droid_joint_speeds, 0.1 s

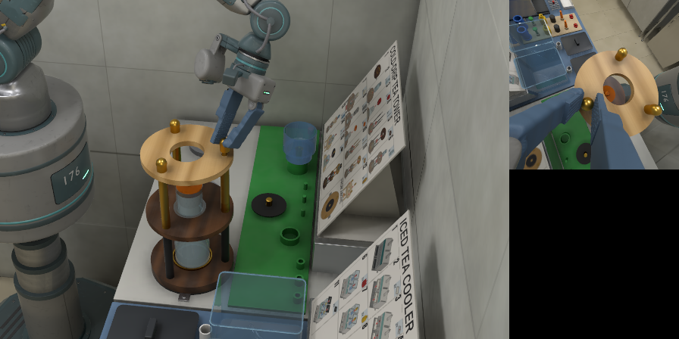R joints -9 31 92 -27 75 -47, 558 -27 351, -19 -47 -86, -92 39 0, 19. Torso joints 238. Base. Camera 1070 -1076 1213, -30 72 -63, 92 40 2

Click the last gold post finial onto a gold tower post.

[0.00, 0.04, 0.04, -0.01, -0.07, 0.04, 1.00, 0.000, 0.000, 0.000, 0.00]
